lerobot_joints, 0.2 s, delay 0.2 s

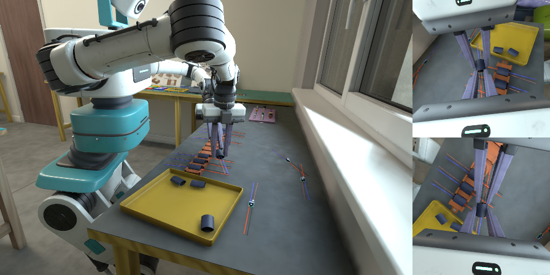R joints 106 24 -111 107 -77 67 -22, 401 -45 73, -2 10 -99, 98 18 0, 30. L joints 81 48 -96 122 -98 39 -6, 394 -2 77, 12 -68 -72, -98 -18 0, 17. Torso joints 280. Base. Camera 349 -743 378, 1 94 -34, 100 1 3
{"right_j1.pos": 105.9, "right_j2.pos": 23.7, "right_j3.pos": -110.9, "right_j4.pos": 106.9, "right_j5.pos": -77.1, "right_j6.pos": 66.9, "right_j7.pos": -22.2, "right_grip.pos": 24, "left_j1.pos": 81.1, "left_j2.pos": 47.5, "left_j3.pos": -96.1, "left_j4.pos": 122.4, "left_j5.pos": -97.8, "left_j6.pos": 39.2, "left_j7.pos": -6.2, "left_grip.pos": 13, "t1.pos": 279.9, "forward.pos": 0.0, "left.pos": 0.0, "turn_left.pos": 0.0}

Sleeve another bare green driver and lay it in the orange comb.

{"right_j1.pos": 105.9, "right_j2.pos": 23.8, "right_j3.pos": -110.9, "right_j4.pos": 106.9, "right_j5.pos": -77.1, "right_j6.pos": 66.9, "right_j7.pos": -22.2, "right_grip.pos": 21, "left_j1.pos": 81.3, "left_j2.pos": 47.9, "left_j3.pos": -95.9, "left_j4.pos": 122.6, "left_j5.pos": -97.4, "left_j6.pos": 39.4, "left_j7.pos": -6.4, "left_grip.pos": 13, "t1.pos": 280.0, "forward.pos": 0.0, "left.pos": -0.1, "turn_left.pos": 0.0}
